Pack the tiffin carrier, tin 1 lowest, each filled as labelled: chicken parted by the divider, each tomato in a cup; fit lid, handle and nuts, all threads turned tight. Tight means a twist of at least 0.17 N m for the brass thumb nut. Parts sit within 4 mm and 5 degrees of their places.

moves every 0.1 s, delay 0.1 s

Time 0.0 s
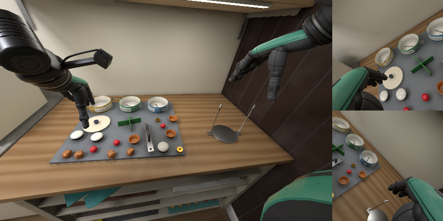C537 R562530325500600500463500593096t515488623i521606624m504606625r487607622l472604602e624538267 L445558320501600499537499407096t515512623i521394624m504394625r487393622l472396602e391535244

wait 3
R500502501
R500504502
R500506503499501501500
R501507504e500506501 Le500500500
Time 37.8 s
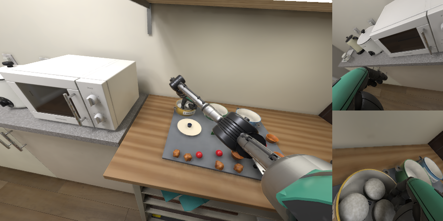C537 R543607397501600499595500532036t515512625i515582626m506544574r490540566l478540559e557563313 L393538278501600499553499415096t515512623i521394624m504394625r487393622l472396602e380533188

R500479499e505491502
R499465494
R496459486500498500500
R492468476500495501500e523499498
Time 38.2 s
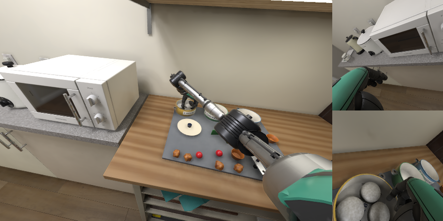C537 R543599396500600499595500532035t515512625i515581626m506544574r490540566l479539559e558561313 L393538278501600499553499415096t515512623i521394624m504394625r487393622l472396602e380533188

R489484468501493500500e537491497
R488495462500492500500e544479497
R487499453499491500500e545471496
R484501443498489501500e541472493
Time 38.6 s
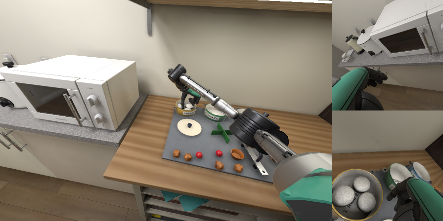C537 R538590384500600502591499541035t515512625i515581626m506544574r490540566l479539559e576554312 L392538278501600499553499415096t515512623i521394624m504394625r487393622l472396602e380533188

R481503435498488500500e534475492
R480502433498487500500e527477492
R480503433498487500500e519479494
R480502434498487501500e512480496
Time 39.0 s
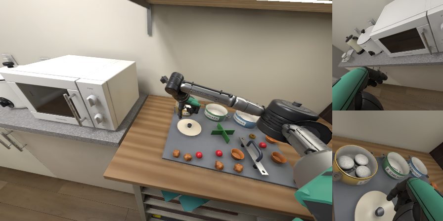C537 R530590359501600502583498556035t515512625i515581626m506544574r490540566l479539559e587545309 L392538278501600499553499415096t515512623i521394624m504394625r487393622l472396602e380533188

R480502435498488501500e505481499
R480502435498488500500e499482502
R482508442499489500500e493484504
R485515452499490500500e490487505
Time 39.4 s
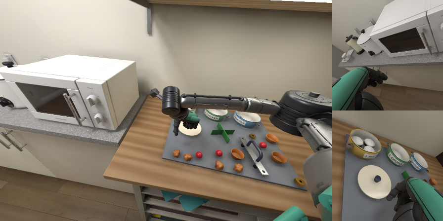C537 R523590337500600502573499568035t515512625i515581626m506544574r490540566l479539559e588540309 L393538278501600499553499415096t515512623i521394624m504394625r487393622l472396602e380533188

R490521469498494500500e490491505
R495522485498497500500e492492504
R499515496e496494502
R500507500
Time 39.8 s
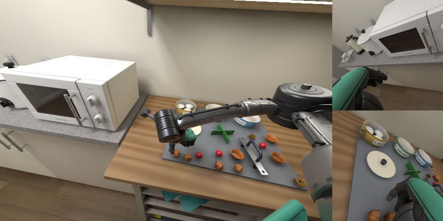C537 R518599323500600501566499575035t515512625i515581626m506544574r490540566l479539559e584535311 L392538278501600499553499415096t515512623i521394624m504394625r487393622l472396602e380533188

R500501500
hold
hold
R500506500t500503500i501496500
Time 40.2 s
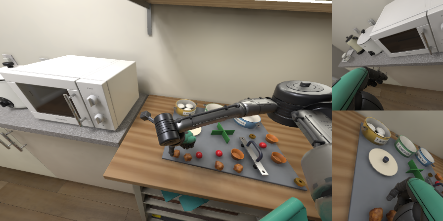C537 R518599323500600501566500575035t515512625i515581626m506544574r490540566l479539559e584535311 L392538278501600499553499415096t515512623i521394624m504394625r487393622l472396602e380533188

R500512500t500504500
R500516500t500501500i500499500
R500516500t500505499i500495499m500500498r500500499l500500499
R500514500t500501500i500499500m499500500r500501500l500500501
